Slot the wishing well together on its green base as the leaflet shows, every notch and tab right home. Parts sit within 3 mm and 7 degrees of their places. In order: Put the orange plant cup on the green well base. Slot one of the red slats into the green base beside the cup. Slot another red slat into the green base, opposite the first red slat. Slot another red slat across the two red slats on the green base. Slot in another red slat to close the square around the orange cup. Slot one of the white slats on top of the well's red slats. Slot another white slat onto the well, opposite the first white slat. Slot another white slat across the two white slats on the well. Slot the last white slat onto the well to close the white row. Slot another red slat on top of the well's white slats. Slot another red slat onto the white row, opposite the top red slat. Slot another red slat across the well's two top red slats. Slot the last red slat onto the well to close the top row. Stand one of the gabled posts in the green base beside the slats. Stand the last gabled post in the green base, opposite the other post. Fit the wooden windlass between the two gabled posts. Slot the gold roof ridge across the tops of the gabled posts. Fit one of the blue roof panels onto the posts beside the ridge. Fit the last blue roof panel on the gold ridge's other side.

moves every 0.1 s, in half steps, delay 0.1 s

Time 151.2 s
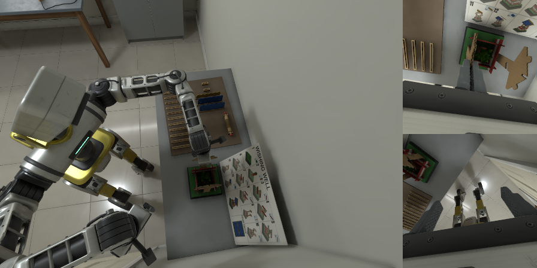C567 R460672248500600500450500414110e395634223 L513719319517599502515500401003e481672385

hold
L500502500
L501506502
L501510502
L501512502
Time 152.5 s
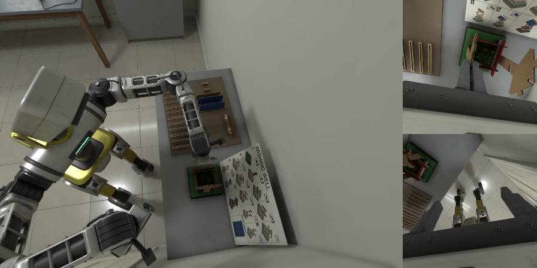C567 R460672248500600500450500414110e395634223 L514724319517599502515500401003e481674385

L500510500
hold
hold
L502506499
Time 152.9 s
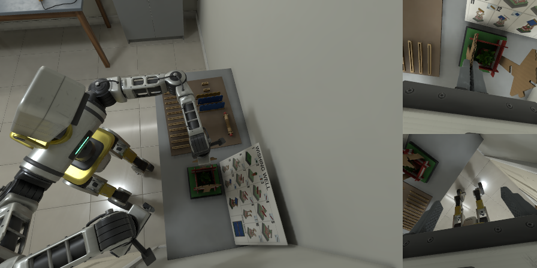C567 R460672248500600500450500414110e395634223 L513725319517599503515500401003e481674385

hold
L500500500
hold
hold
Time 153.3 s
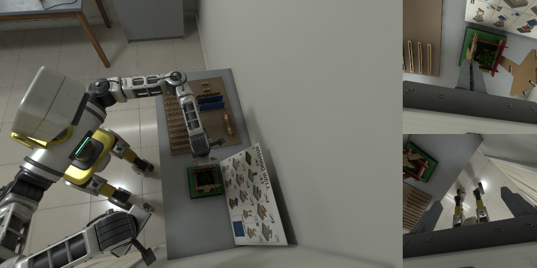C567 R460672248500600500450500414110e395634223 L513725319517599503515500401003e481674385

hold
L500500500500500500510
L500500500500500500505
L500498500
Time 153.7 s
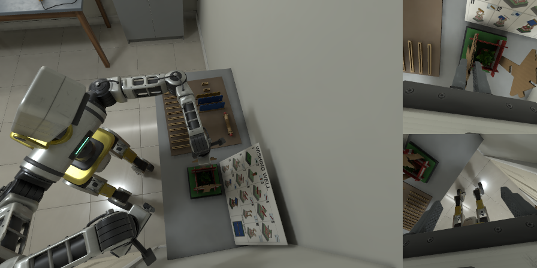C567 R460672248500600500450500414110e395634223 L513725319517599502515500401013e481675386

L500482500
L500460500
L499450498
L500454500
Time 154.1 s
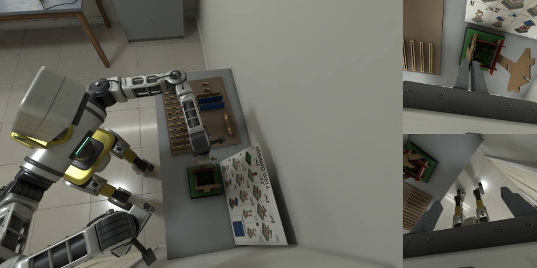C567 R460672248500600500450500414110e395634223 L513720319517599502515500401007e481673385

L500472500
hold
hold
hold
L506490513504508498521
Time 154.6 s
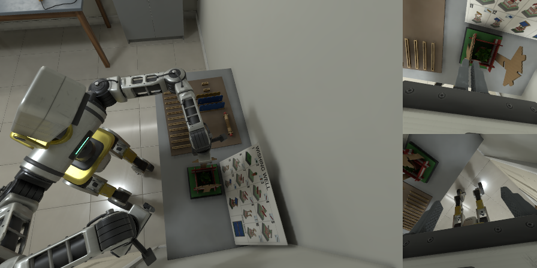C567 R460672248500600500450500414110e395634223 L513715319517599502515500401007e480670385

L513484527507516496500
L519504544510524497500
L522534554512532496500
L526548561513536496500
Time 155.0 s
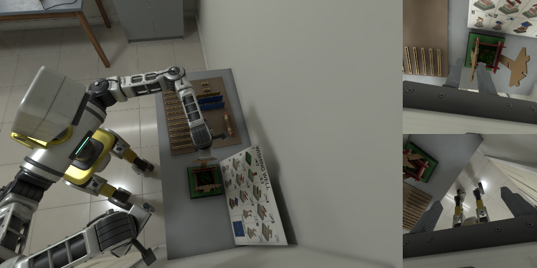C567 R460672248500600500450500414110e395634223 L516713324519598505504504400028e480670388

L528548562515536495500e491514540
L528548562515536495500e490512538
L527548560515536495500e486510540
L526548561515534495500
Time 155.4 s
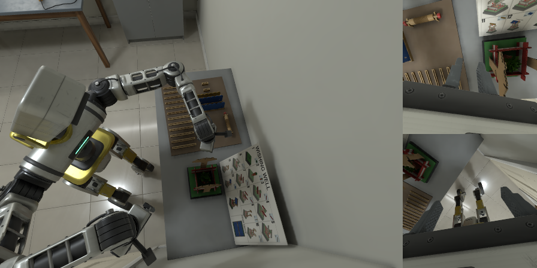C567 R460672248500600500450500414110e395633223 L522724337524597510478515404028e478673397

L527546560513534496500
L527544560513536496500
L528548562515536495500
L527548560515536495500
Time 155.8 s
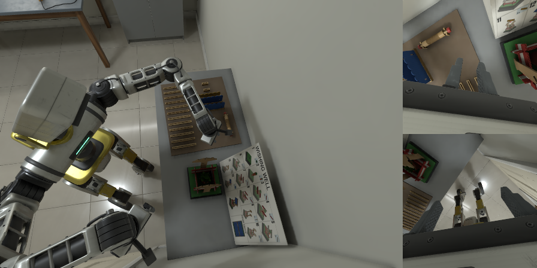C567 R460672248500600500450500414110e395634223 L527734350530595512454526415028e474677405

L527548560515536495500
L527546560513534496500
L527546560513534496500
L527546560515536495500e482506527
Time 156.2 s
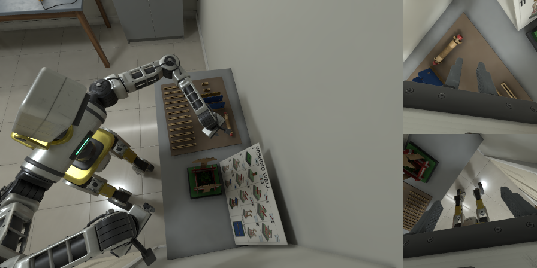C567 R460672248500600500450500414110e395634223 L533744363537592514435536433028e471680412

L527546560515536495500
L527546558513536496500
L527548558513536496500
L529548559515536495500
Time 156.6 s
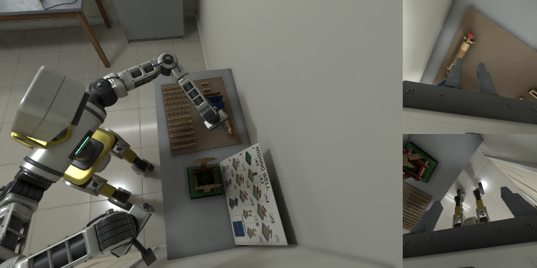C567 R460672248500600500450500414110e395634223 L539754376543589513421544457028e467682417

L529550555513532496500
L527548540510524497500
L525542523505514497500
L514526511
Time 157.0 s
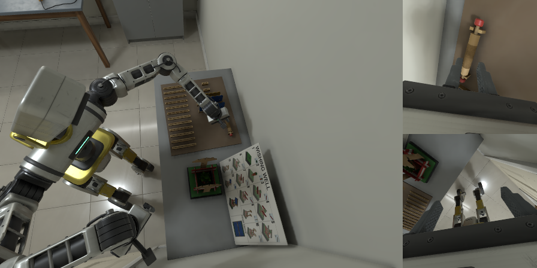C567 R460672248500600500450500414110e395634223 L545765387548587510415549480028e466686419

hold
L500500500
hold
L502502499
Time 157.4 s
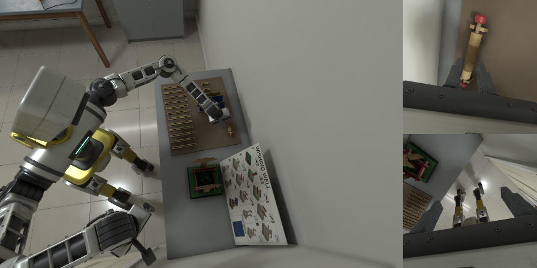C567 R460672248500600500450500414110e395634223 L547768389549586510415550483028e466687418

L509518500
L514534502
L519538502
L517530503
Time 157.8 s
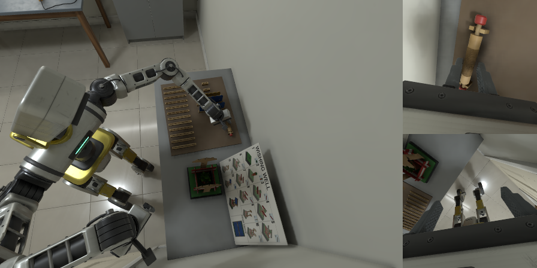C567 R460672248500600500450500414110e395634223 L549773389549586510415550483028e468689415

L510516502
L503506501
hold
hold
L500500500500500500472
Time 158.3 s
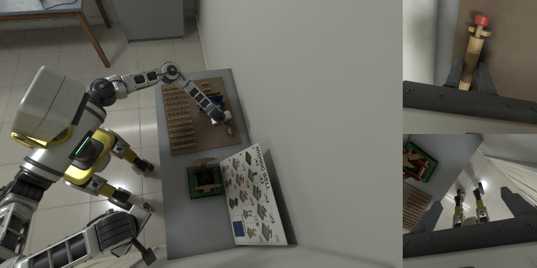C567 R460672248500600500450500414110e395634223 L551776389549586510415550483028e469692412

hold
hold
hold
L500494500
L500470500e498482510
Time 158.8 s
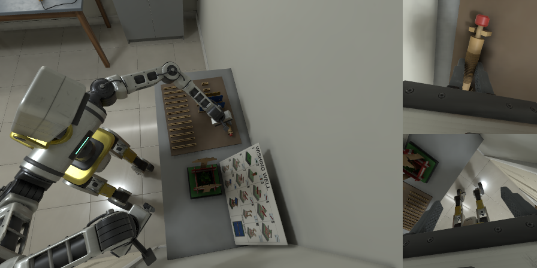C567 R460672248500600500450500414110e395634223 L551776389549586510415550483019e469692412

L500438500e495464518
L497410499e487462529
L495396494501500502500e482462531
L482396478500500504500e484464526
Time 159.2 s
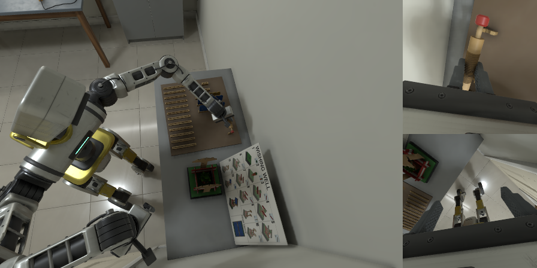C567 R460672248500600500450500414110e395634223 L551762389549586510415550483019e468686416

L469404455499500507500e493468512
L455420435498500510500e498472505
L446436422498502510500e503480496
L441444417499502512500e509480487
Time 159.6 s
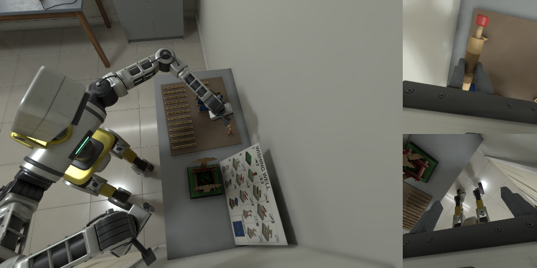C567 R460672248500600500450500414110e395634223 L543743378545589509413546483019e465679420

L441446416497502513500
L438444415497502513500
L438444415497502513500
L440444414499500512500
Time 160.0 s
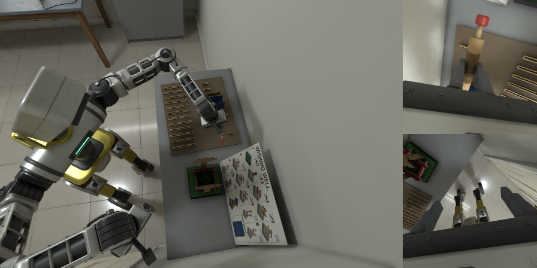C567 R460672248500600500450500414110e395634223 L530730361538592507409538483019e468675417

L440444414499500512500e523470457
L439444416497502513500
L440444418497502513500
L439444416497502513500
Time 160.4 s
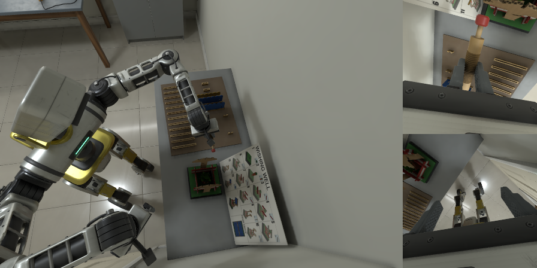C567 R460672248500600500450500414110e395634223 L517718343530595505406530484019e473669408

L439444416499502512500
L438450415499502512500e516466434
L437460413497502513500e514468429
L436486411497502513500e513482427
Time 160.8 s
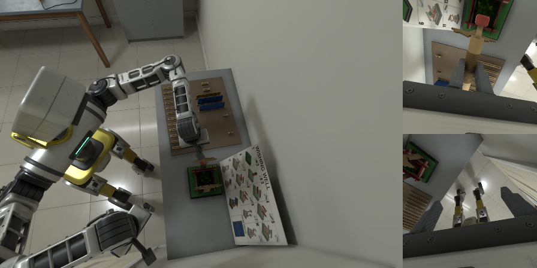C567 R460672248500600500450500414110e395634223 L504707325522598504404522485019e477663394

L436514411497502513500
L443550421496502511500
L452576434498502510500
L464594449497500508500
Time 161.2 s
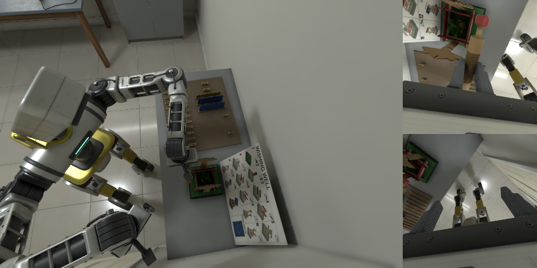C567 R460672248500600500450500414110e395634223 L491713307513599502402514486019e480662379

L476598461498500505500e506542463
L503588474497502504500
L530568488
L547544501499500503500
